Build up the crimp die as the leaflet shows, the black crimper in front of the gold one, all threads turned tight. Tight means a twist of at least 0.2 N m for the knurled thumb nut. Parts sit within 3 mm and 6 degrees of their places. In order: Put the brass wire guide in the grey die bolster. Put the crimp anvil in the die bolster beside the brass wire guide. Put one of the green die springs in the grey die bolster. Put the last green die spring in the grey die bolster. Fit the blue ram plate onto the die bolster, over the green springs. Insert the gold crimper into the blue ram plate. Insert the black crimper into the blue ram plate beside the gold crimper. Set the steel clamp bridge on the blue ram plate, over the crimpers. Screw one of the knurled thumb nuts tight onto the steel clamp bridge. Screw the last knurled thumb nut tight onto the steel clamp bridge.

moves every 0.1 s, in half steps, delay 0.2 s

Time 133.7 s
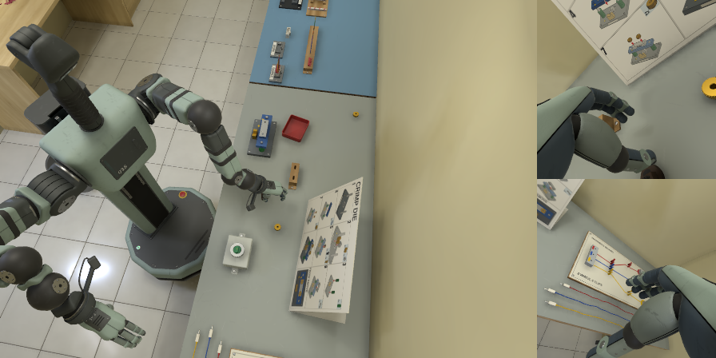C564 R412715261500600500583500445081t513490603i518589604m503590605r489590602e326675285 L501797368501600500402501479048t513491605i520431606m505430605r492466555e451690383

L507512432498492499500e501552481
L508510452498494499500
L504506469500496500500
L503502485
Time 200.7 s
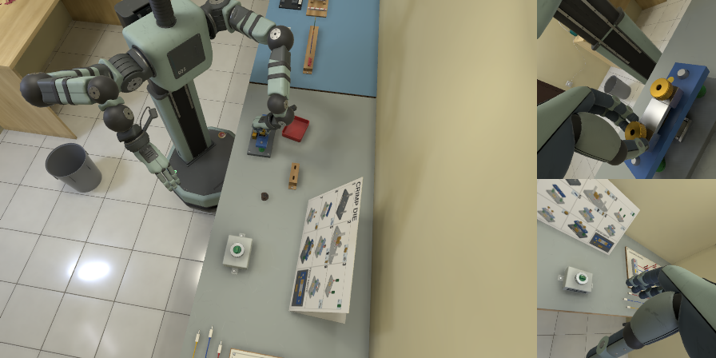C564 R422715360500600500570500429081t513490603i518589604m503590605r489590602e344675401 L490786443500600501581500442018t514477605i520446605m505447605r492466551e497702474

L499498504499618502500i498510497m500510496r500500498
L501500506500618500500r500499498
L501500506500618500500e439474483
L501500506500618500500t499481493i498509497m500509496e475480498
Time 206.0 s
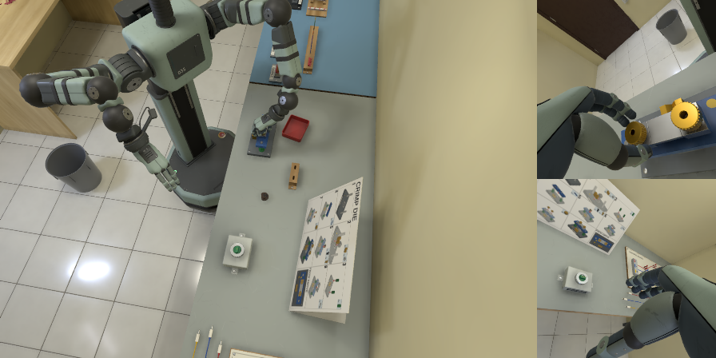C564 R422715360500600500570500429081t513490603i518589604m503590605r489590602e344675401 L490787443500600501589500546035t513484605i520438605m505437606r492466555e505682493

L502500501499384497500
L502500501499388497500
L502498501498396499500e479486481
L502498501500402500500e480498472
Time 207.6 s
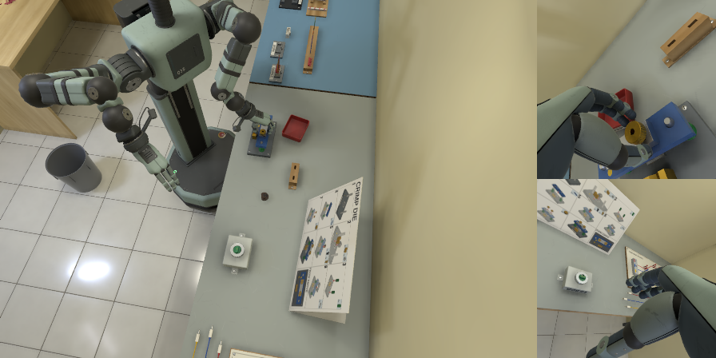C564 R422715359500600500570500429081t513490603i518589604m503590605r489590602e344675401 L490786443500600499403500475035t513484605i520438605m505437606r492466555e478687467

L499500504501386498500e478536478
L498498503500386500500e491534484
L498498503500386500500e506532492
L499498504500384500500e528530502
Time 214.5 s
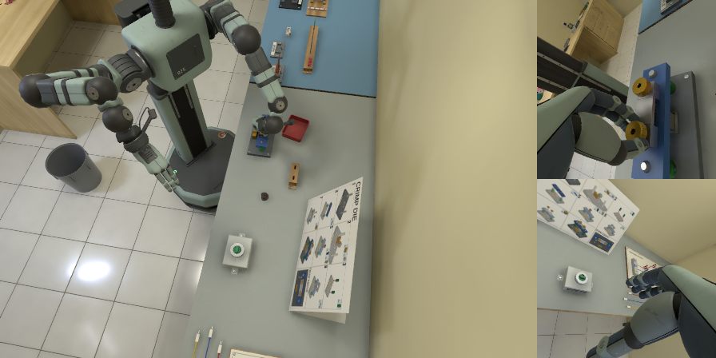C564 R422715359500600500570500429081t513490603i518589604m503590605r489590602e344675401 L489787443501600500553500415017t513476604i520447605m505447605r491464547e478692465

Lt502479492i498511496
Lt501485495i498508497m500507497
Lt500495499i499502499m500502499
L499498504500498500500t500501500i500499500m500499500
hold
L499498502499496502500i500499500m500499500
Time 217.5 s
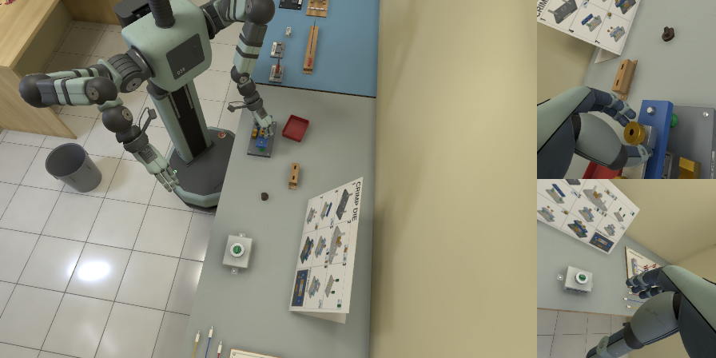C564 R422715359500600500570500429081t513490603i518589604m503590605r489590602e344675401 L489787442499600500421499561035t512485605i520437605m506438605r491466555e486678477

L499500504501384498500
L501500506501382498500
L501500506501384498500
L501500506501382498500e479540474
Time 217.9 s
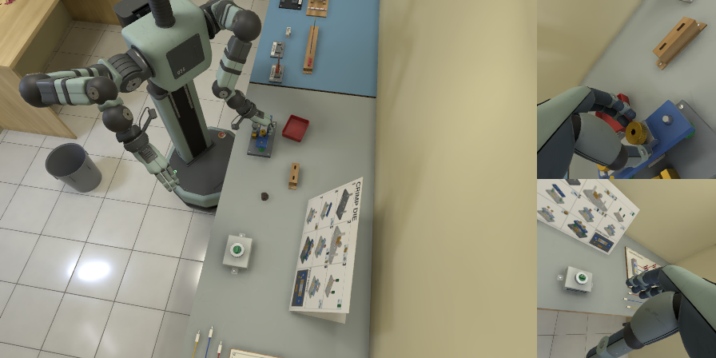C564 R422715359500600500570500429081t513490603i518589604m503590605r489590602e344675401 L489787442500600500401500486035t512485605i520437605m506438605r491466555e477685468

L499500504501384498500e477536477
L498498503500386500500e486536481
L498500503500386500500e499536487
L498498503500384500500e515530496
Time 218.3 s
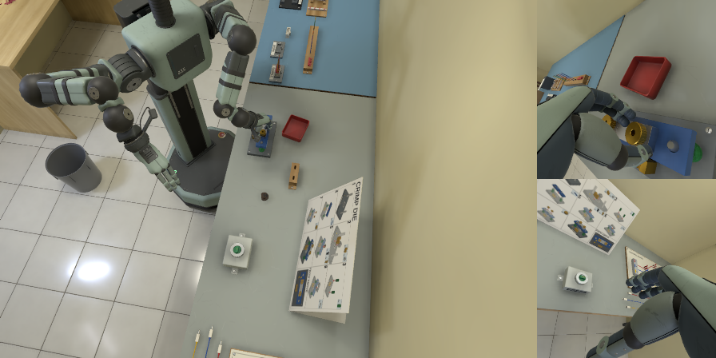C564 R422715359500600500570500429081t513490603i518589604m503590605r489590602e344675401 L490787443501600500446500416035t512485605i520437605m506438605r491466555e474693463

L499498504500384500500e539524510
L501500506500386500500
L499500504500384500500e597524549
L499500504500386500500
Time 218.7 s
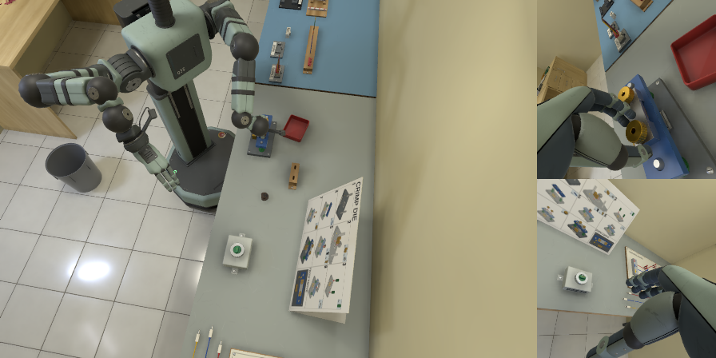C564 R422715359500600500570500429081t513490603i518589604m503590605r489590602e344675401 L490787443501600500527500404035t512485605i520437605m506438605r491466555e483699465

L498498506500398500500
L498498506500414500500
L498496503500444500500
L499498502
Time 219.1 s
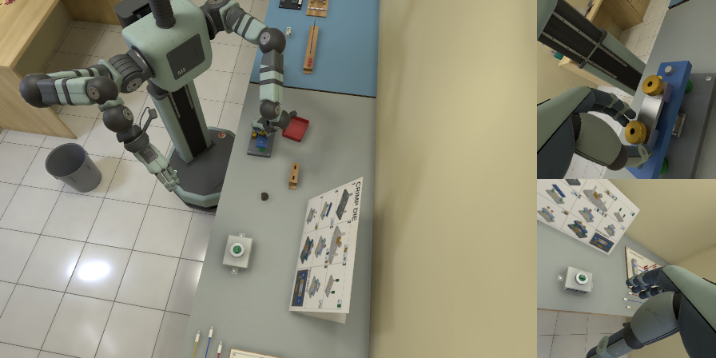C564 R423715360500600500570500429081t513490603i518589604m503590605r489590602e344675401 L490787443500600500587500450035t512485605i520437605m506438605r491466555e507706483

L497498501500496500500
hold
hold
hold
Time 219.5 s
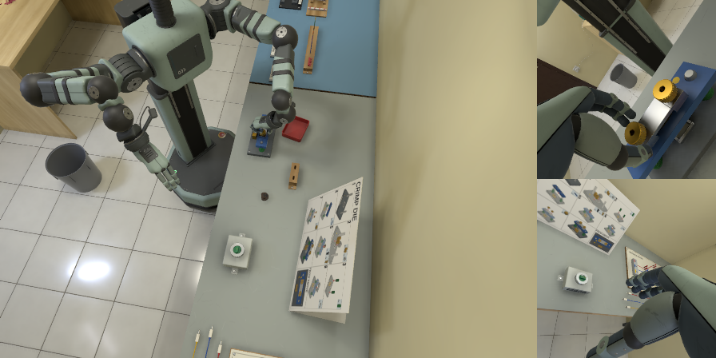C564 R422715359500600500570500429081t513490603i518589604m503590605r489590602e344675401 L489787443500600500594500466035t512485605i520437605m506438605r491466555e510709486

hold
hold
L499500504
hold
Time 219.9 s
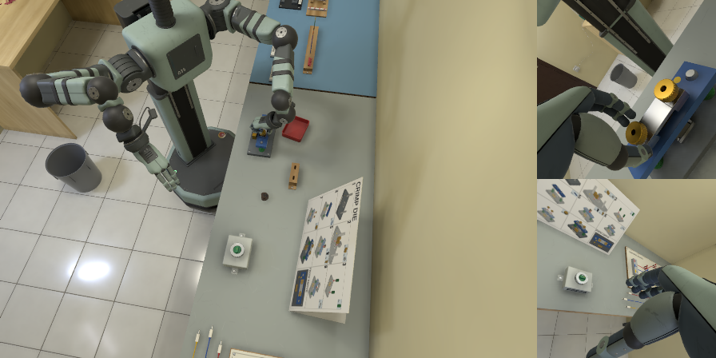C564 R422715360500600500570500429081t513490603i518589604m503590605r489590602e344675401 L490787443500600500594500466035t512485605i520437605m506438605r491466555e510709486

hold
L499498504
hold
Lt500497500i500503500m500502500
Lt500495500i500505500m500504500
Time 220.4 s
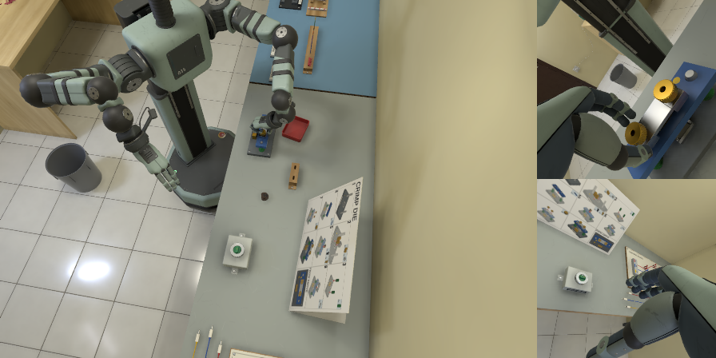C564 R422715359500600500570500429081t513490603i518589604m503590605r489590602e344675401 L490787443500600500594500466035t512485605i520437605m506438605r491466555e510709486

Lt500495500i500505500m500504500
Lt500495500i500505500m500504500
Lt500496500i500505500m500504500
Lt500498500i500505500m500504500
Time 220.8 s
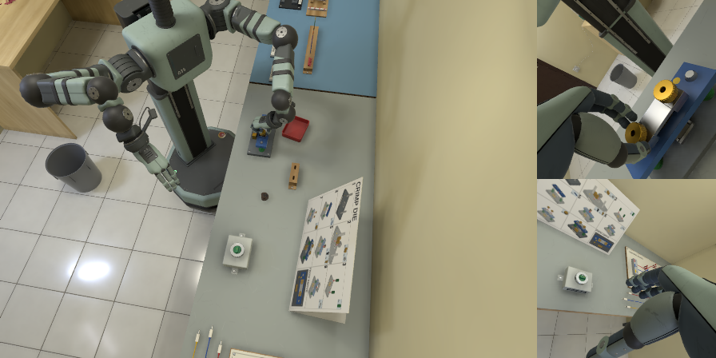C564 R422715359500600500570500429081t513490603i518589604m503590605r489590602e344675401 L489787443500600500594500466025t513480605i520442605m506442605r491466555e510709486

Lt500501500i500506500m500504501
Li500506500m500504501
Lt500493498i500503499m500502499
Lt501483496i499505498m499504497r500500498
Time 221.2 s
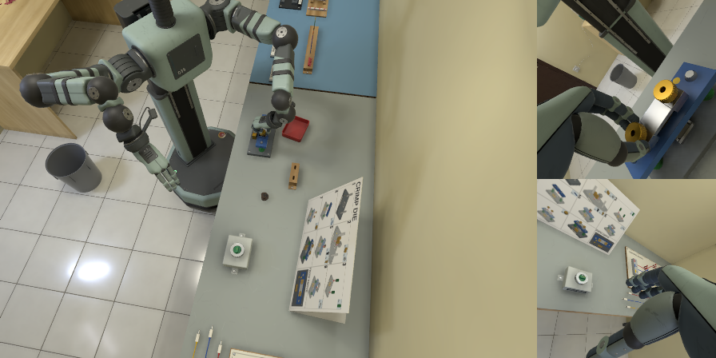C564 R422715360500600500570500429081t513490603i518589604m503590605r489590602e344675401 L489787443500600500594500466021t513480605i520448606m506446606r491466555e510709486

Lt502476492i499508496m499507495
Lt502478493i498509496m499508496r500500498
L498498503500512500500t502479493i498511496m500510496r500500498
L498498503500542500500r500500498
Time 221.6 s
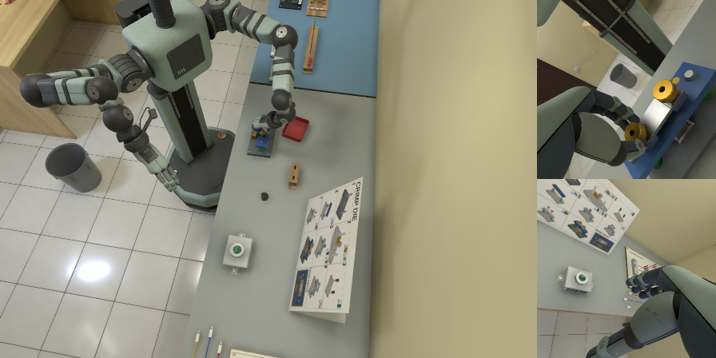C564 R423715359500600500570500429081t513490603i518589604m503590605r489590602e344675401 L490787443500600500594500466017t513476604i520448605m505446604r491466553e510709486

L498500503500574500500r500500498e414460413
L498500503500598500500i499510497r500500498
L498498503500612500500
L498498503500616500500r500499498
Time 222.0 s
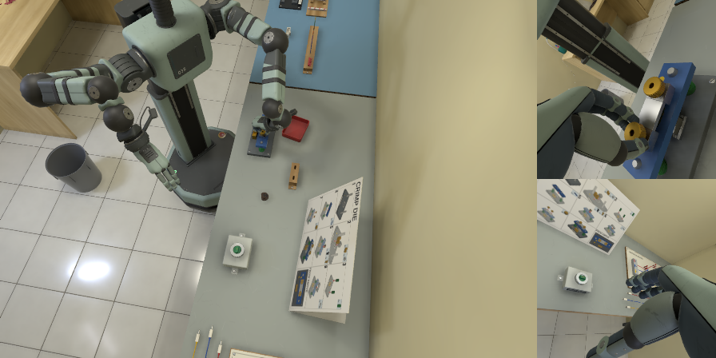C564 R422715359500600500570500429081t513490603i518589604m503590605r489590602e344675401 L490787443501600500568500427017t514477604i520448605m505447604r491466551e494702472

L499498504499620502500
L501500506499618502500e425466479
L499500504499620502500t499479493i498511496r500499498e458472494
L499498504500620500500e488476504
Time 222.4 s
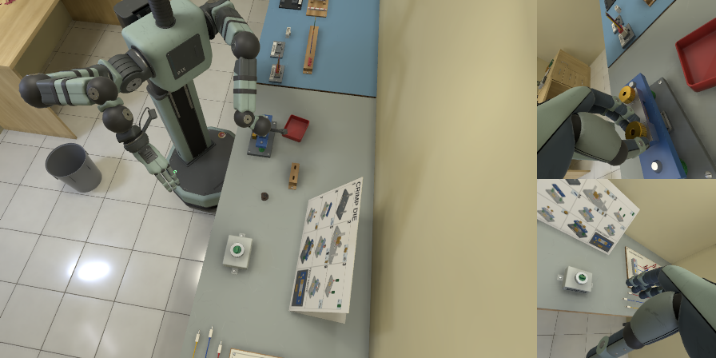C564 R422715359500600500570500429081t513490603i518589604m503590605r489590602e344675401 L490787443500600500490500400017t515477604i520448605m506447605r491465549e474694463

L499498504500620500500
L499500504499618502500e505462518
L499498504499618502500e523468523
L501498503499620502500e534472528
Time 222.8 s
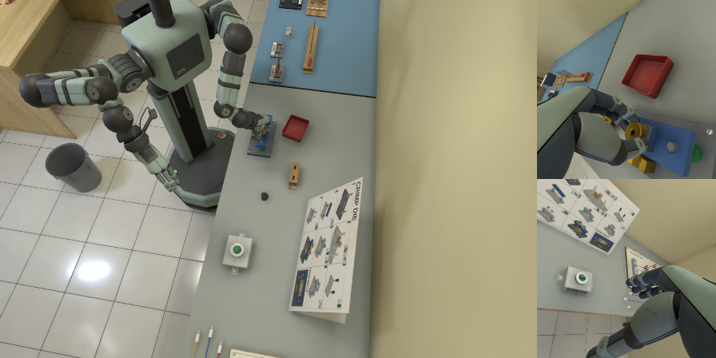C564 R422715359500600500570500429081t513490603i518589604m503590605r489590602e344674401 L490787443500600500418500443017t514477604i520448605m506447605r491464547e472687465

L501500503499620502500e551478535
L499498504498618503500e564480545
L498498503498614503500
L499498504496602502500e557474558
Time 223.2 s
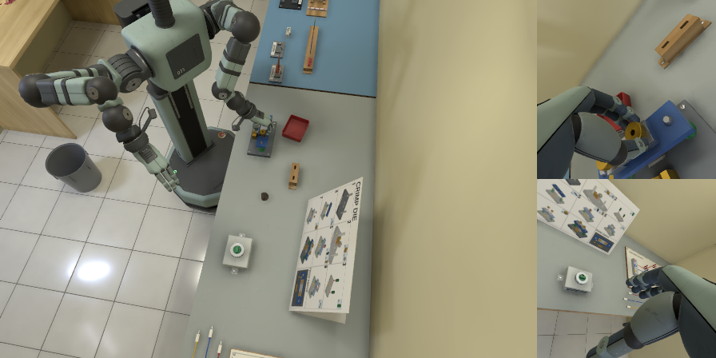C564 R422715359500600500570500429081t513490603i518589604m503590605r489590602e344674401 L490787443500600501403499525017t514477604i520448605m506447605r491464547e482681472

L499500504497590501500e540466556
L498500506499584502500t498479493e529464553
L498500506498582503500e530472552
L499498504498582503500e542490552
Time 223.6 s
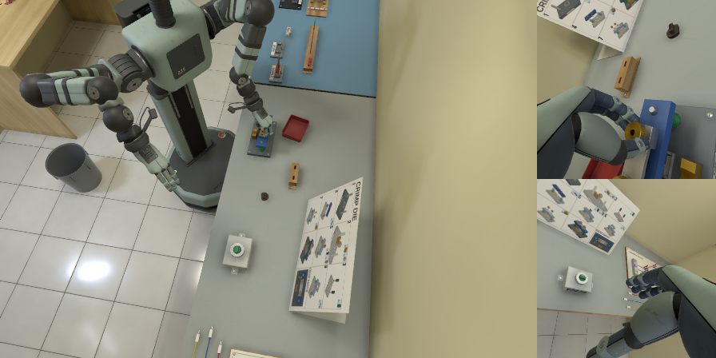C564 R422715359500600500570500429081t513490603i518589604m503590605r489590602e344675401 L490787443500600501441499580017t514476604i520448605m506446605r491464547e490674483

L499498504498584503500
L501498503498590503500
L501498503498596503500
L501500503498606503500
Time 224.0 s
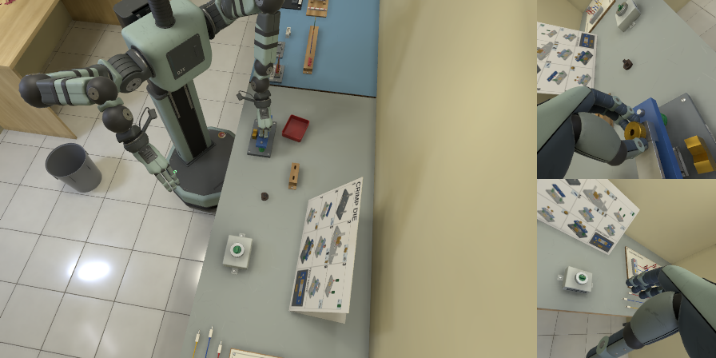C564 R422715359500600500570500429081t513490603i518589604m503590605r489590602e344675401 L490787443500600501498499600017t513476604i520448605m506446605r491464547e500675494

L501498503498612503500
L501498503498602503500
L501498503499582502500
L499498502499546502500
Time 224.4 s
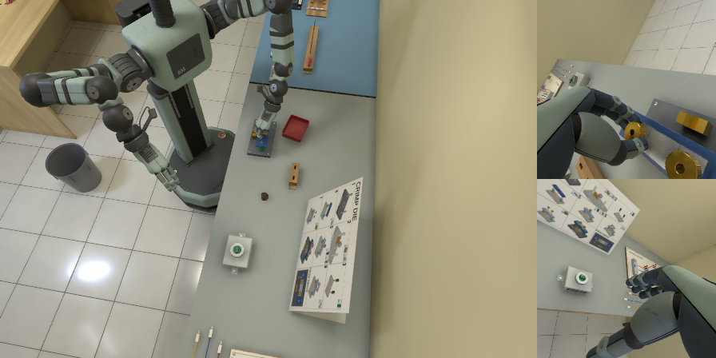C564 R422715360500600500570500429081t513490603i518589604m503590605r489590602e344675401 L490787443500600501567499574017t513476604i520448605m506446605r491464547e504679494

hold
hold
hold
hold
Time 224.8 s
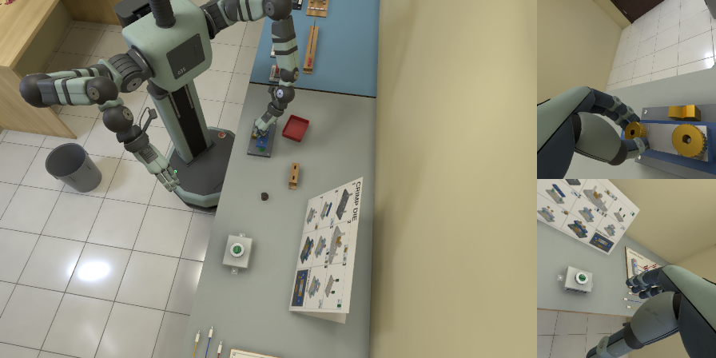C564 R422715360500600500570500429081t513490603i518589604m503590605r489590602e344675401 L490787443500600501581499559017t514476604i520448605m505446605r491464547e504681492

hold
L499498502
L498498499
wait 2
L500498500498506499500
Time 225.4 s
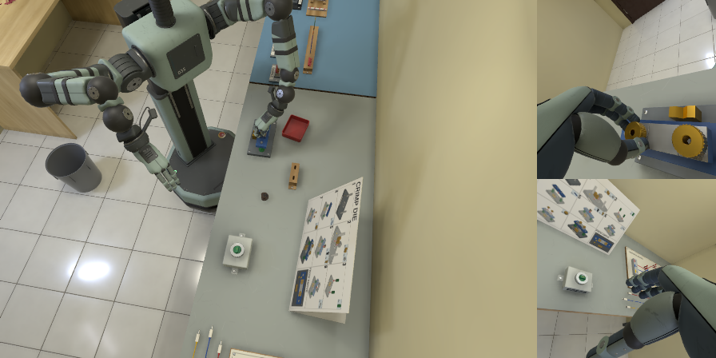C564 R422715360500600500570500429081t513490603i518589604m503590605r489590602e344675401 L490787443500600501580500559017t514476604i520448605m505446605r491464547e504681492

L499498502498524499500
L499498502499548502500
L499498502499576502500
L499498502500598500500
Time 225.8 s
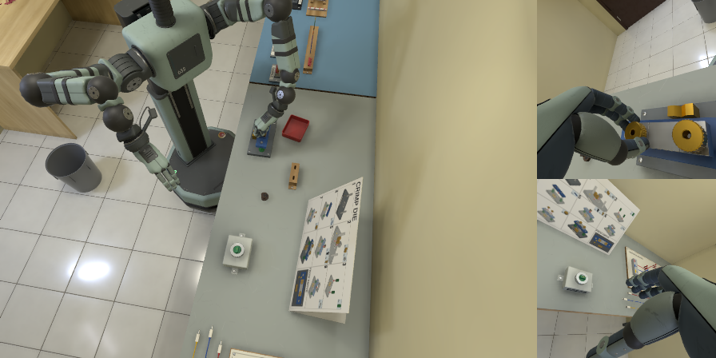C564 R422715360500600500570500429081t513490603i518589604m503590605r489590602e344675401 L490787443500600501589500545017t515477604i520448605m505447605r491464547e503682489

L499498502500606500500t495479492m500508497
L498498503500596500500
L499498504500560500500t490480492i498513496
L499498504500526500500t487480492m500506497
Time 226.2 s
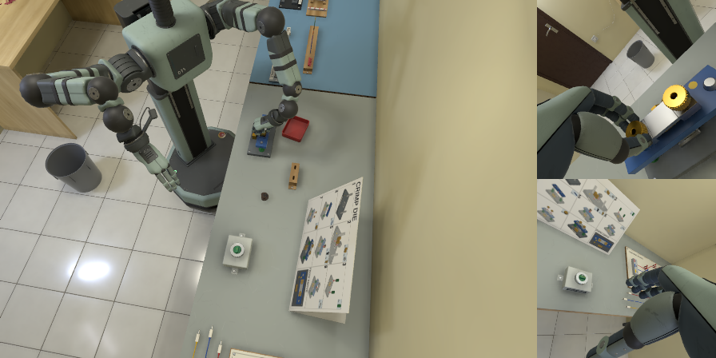C564 R422715359500600500570500429081t513490603i518589604m503590605r489590602e344675401 L490787442501600501597500477016t520476604i520446605m505448604r491464547e495688477

hold
hold
hold
hold
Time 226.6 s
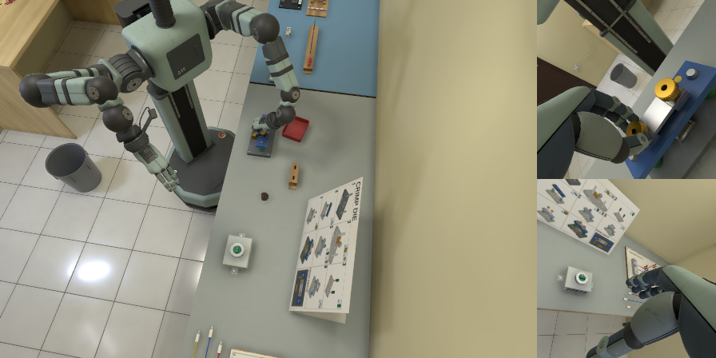C564 R422715360500600500570500429081t513490603i518589604m503590605r489590602e344675401 L490787442501600500594500466016t521475604i520446606m505449604r491464547e493689475

L499498504
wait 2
L499496504t495491498i499507498m500503499
Lt501500500i500501500m500501500
L499494504t500501500i500499500m500499500
hold
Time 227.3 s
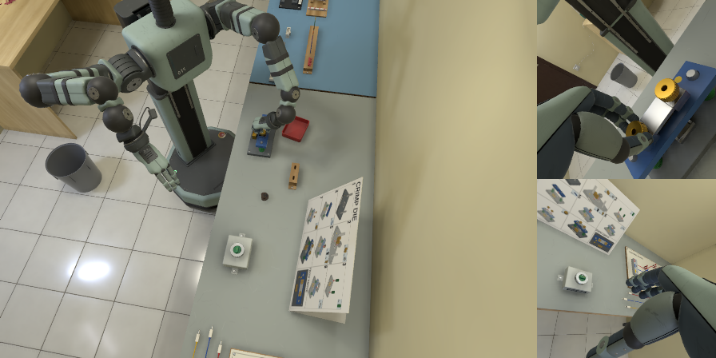C564 R422715359500600500570500429081t513490603i518589604m503590605r489590602e344675401 L489787443501600501594500467017t522476604i520446606m504448605r491464547e493689476

L502494504t498500500i500499500m500499500
L501494503t499501500i500499500m500499500
L501488503t498505500i500495500m500495500
L499476504500498500500t494509500i500492500m501489500r500501504
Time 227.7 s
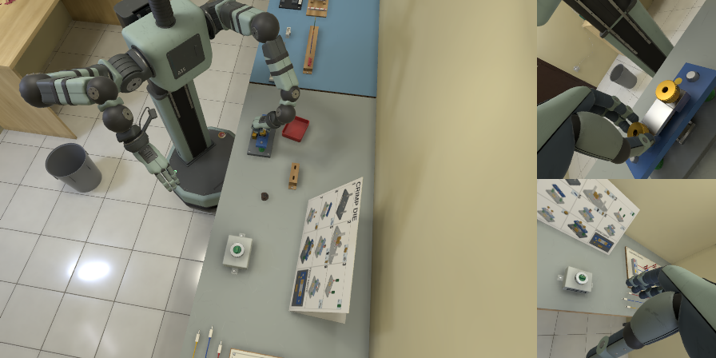C564 R422715360500600500570500429081t513490603i518589604m503590605r489590602e344675401 L490786443501600501594500466020t522478604i520444606m504446605r491464547e493688476

L497454512500488500500t493511500i500490500m501486500r500502505
L494436523499476502500t494511500i500489499m501487500r500502506
L490424537497462501500t496508500i500491499r500501504
L487420544498452499500m500496500r500500503
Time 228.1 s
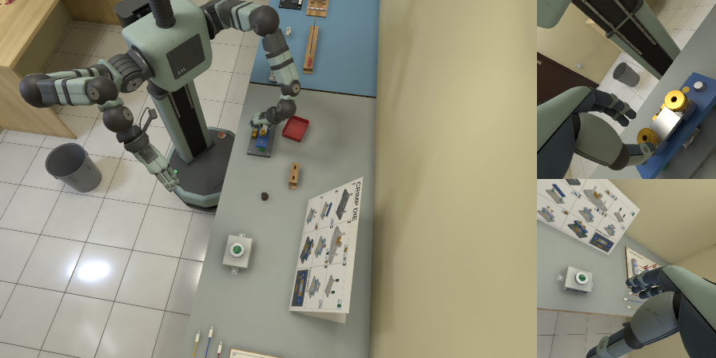C564 R422715359500600500570500429081t513490603i518589604m503590605r489590602e344675401 L489777445500600501597500474043t515489605i520434606m505432605r491466552e493681481

L487428544500450500500
L490444539500456500500
L493460529500468500500
L495474518500480500500
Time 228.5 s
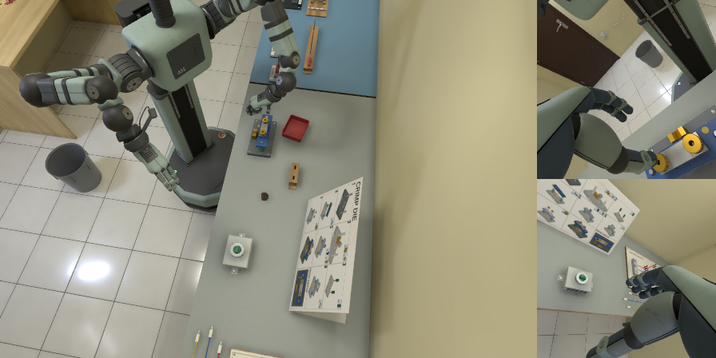C564 R422715360500600500570500429081t513490603i518589604m503590605r489590602e344675401 L487763453501600500600499508052t513493605i520428605m505429605r491466555e492665496

L499486509499490502500
hold
L501500503500500500500
hold
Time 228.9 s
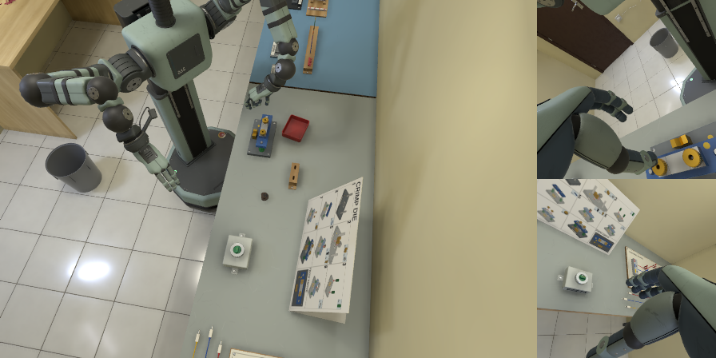C564 R422715359500600500570500429081t513490603i518589604m503590605r489590602e344675401 L486759455500600499598500518053t513493605i520428605m505429605r491466555e491661501

hold
hold
hold
hold
